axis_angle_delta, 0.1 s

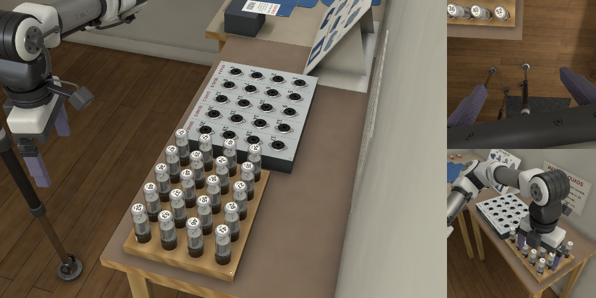R 500 -242 289, 0 0 -100, 0 -100 0, 110. Base. Camera 811 -820 861, -3 72 -69, 100 3 -1

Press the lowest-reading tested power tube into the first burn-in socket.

position: 0.0 0.1 0.0; rotation: -0.88 0.47 -0.05 0.1
base: 1.5 2.8 -1.4
